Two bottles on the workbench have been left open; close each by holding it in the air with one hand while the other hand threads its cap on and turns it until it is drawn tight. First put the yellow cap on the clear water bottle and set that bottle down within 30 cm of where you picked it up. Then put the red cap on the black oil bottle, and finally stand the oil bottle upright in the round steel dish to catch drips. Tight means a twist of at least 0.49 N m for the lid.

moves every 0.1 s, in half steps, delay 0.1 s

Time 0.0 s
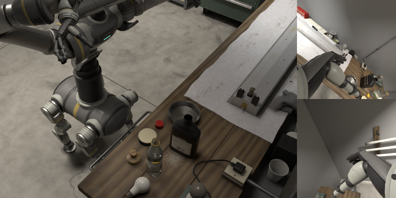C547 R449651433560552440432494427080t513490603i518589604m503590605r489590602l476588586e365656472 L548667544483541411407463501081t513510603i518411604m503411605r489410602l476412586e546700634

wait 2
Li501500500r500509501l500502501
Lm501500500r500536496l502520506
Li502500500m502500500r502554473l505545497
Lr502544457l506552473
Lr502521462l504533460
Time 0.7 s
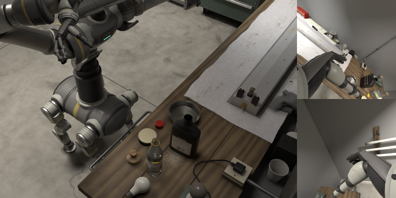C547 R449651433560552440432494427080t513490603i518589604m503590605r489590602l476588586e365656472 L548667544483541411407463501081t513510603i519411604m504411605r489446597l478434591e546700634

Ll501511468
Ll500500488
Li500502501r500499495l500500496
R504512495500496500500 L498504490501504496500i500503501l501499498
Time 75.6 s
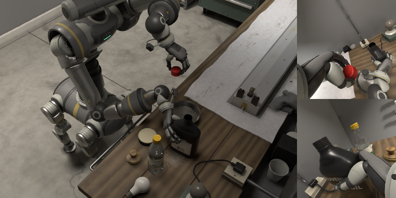C547 R541751429578534447444500417069t513499605i518581606m503581605r490581602l477581589e450771474 L532700468500600500406500535033t513484604i520438605m506438605r492464547l482465543e531661554

Rt500504500i500496500m500495500l500495502
Rt500504500i500496500m500495500r500495500l500495501
Rt500503500i500496500m500495500r500495500l500495500
Rt500503500i500496500m500495500r500495500l500499500
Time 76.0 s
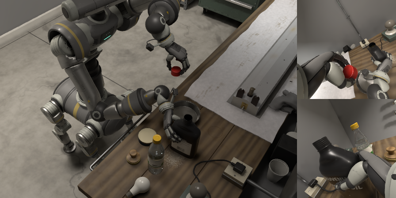C547 R541751429578534447444500417060t513503605i518576606m503576605r490575602l477574592e450771474 L532700468500600500406500535033t513484604i520438605m506438605r492464547l482465543e531661554

Rt500504500i500496500m500495500r500495500l499503499
R502500501t500499500i500496500m500495500r500495500
Ri500496500m500495500r500499500
Ri500496500m500500499
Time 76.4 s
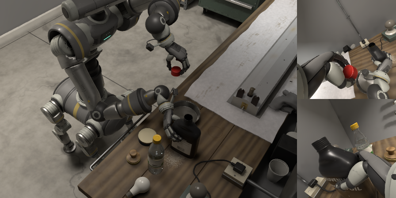C547 R541751429578534447444500417055t513503605i518572606m503571606r490570602l477573592e449771474 L532700468500600500406500535033t513484604i520438605m506438605r492464547l482465543e531661554

Ri500499500m500501500r500501500
Rt500515500i500494500m500496499r500498500
Rt501530497i500486499m500491499r500496500l500501500
Rt503540491i500479496m500487497r500494500
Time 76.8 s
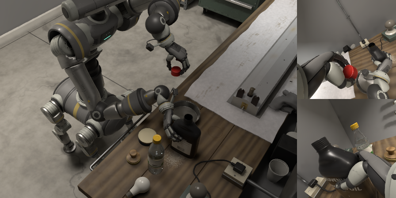C547 R541751429578534447444500417053t513505605i518571606m503571605r490571602l477573592e450771474 L532700468500600500406500535033t513484604i520438605m506438605r492464547l482465543e531661554

R500498500
R500488500i499478495m500486497e501490487
R499476502500498500500i499478496r500494499e501484480
R496458505500494500500e500484482
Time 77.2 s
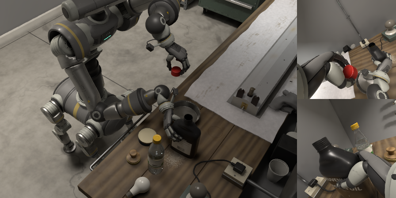C547 R541750429578535448444500417051t511506605i517570605m503570605r489571602l477574592e450771473 L533701468500600500406500535033t513484604i520438605m506438605r492464547l482465543e531661554

R492446512498490499500e499488483
R490440518500482497500e492492482
R487450524500476500500e482496481
R486462528500470500500e473500482
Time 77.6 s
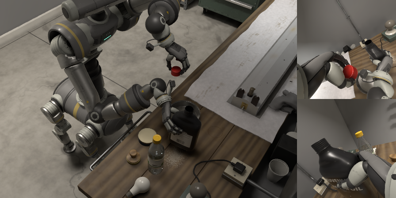C547 R540740432583534456453500412051t511506605i517570605m502570605r489571602l477574592e449768469 L533700468500600500406500535033t513484604i520438605m506438605r492464547l482465543e531661554

R487474533500468500500e465504483
R488486538500466500500t506538490e461506484
R490492539498464499500e458506484
R490496539498464499500e458506484
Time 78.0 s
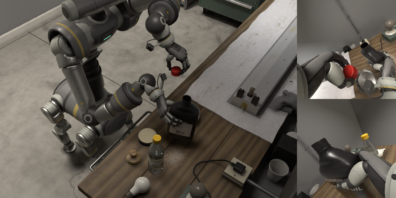C547 R538736440591535478476500403051t511506605i517570605m502570605r489570602l477574592e442769465 L533700468500600500406500535033t513484604i520438605m506438605r492464547l482465543e531661554

R490494536501464498500e459500483 L500500500500498500500
R490494536501464498500e460496481 L501498498500492500500
R490494539500464500500e462494480 L502498494500484500500
R491496537500464500500e463492478 L506496490500478500500
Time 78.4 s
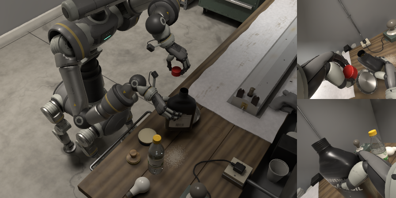C547 R536735449594534503504500400051t511506605i517570605m502570605r489570602l477574592e433769462 L533700468500600500405500531033t513484604i520438605m506438605r492464547l482465543e531661553

R491494537500466500500e464488477 L509496487500474500500
R491494535500468500500e466486478 L509496487498470499500
R491494532501468498500t507538491r500494500e470486479 L509496487498470499500
R493494526501474498500e476486482 L508498488500476500500
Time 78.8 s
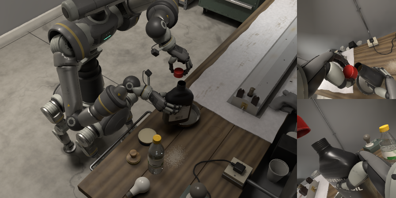C547 R535735458590535527529500404051t511506605i517570605m502570605r489570602l477574592e426767457 L535699465500600500401500511033t513484604i520438605m506438605r492464547l482465543e526661547

R496496520500480500500 L505500491500482500500
R497494513
R496496505500496500500 L500496500500496500500
L500498500
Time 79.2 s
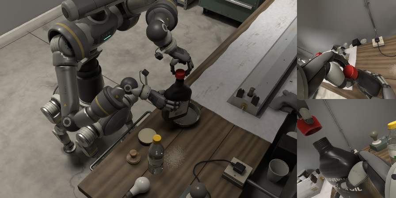C547 R534734462586535538540500408051t513506605i517570605m502570605r489569602l477574592e422765455 L536699463500600500400500500033t513484604i520438605m506438605r492464547l482465543e523662543

hold
Rt504538490r501494499
R500496500500500497500 L500504503
R502496501498500496500 L500512503501502498500
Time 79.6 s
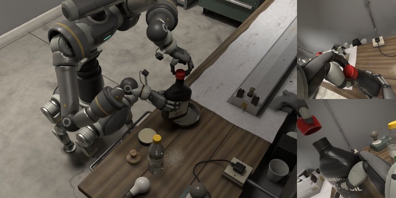C547 R534735462586535538540500409051t513506605i517570605m502570605r489569602l477574592e422764454 L536699463500600500400500499033t513484604i520438605m506438605r492464547l482465543e523663542

R503496500498500496500 L500520503
L500522503
R500496500500500497500 L500518503
Rt503538491 L500516503
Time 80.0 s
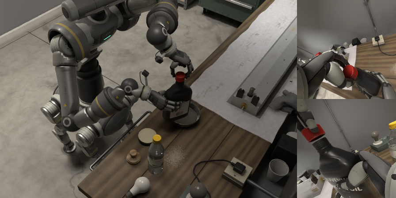C547 R535735462587533538541498409051t513506605i517570605m502570605r489569602l477574592e422765455 L536703463500600500400500500033t513484604i520438605m506438605r492464547l482465543e524664542

L500516503
L499516502
L497518500t502488498i498507499m500505499
L497518500t502485497i498508499m500506499
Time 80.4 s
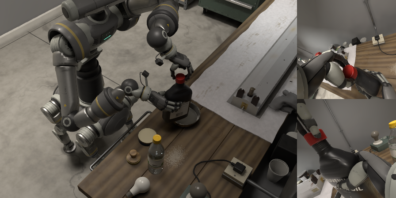C547 R535735462587533538540499409051t510506604i516569605m502570605r489570602l477574592e422765455 L537706463501600500400501500033t513484604i520438605m505439604r492464547l482465543e525665543

L499518502t502482497i499509499m500507499
Rt508539491r501494500 L497516500500502500500t502478495i499511498m500508498
L497512500500510500500t503467489i499517496m499514496
Rt507539491i501480497m502488498 L497510500499518502500t503463485i498520494m499517494
